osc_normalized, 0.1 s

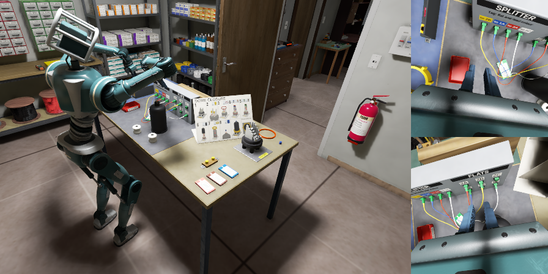R 501 -157 297, 54 -11 -83, -23 -97 -1, 20. L 541 164 261, 33 -9 -94, -24 -97 1, 20. Base. Camera -602 -1221 884, 70 46 -55, 56 -83 3

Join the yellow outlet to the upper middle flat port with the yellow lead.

done
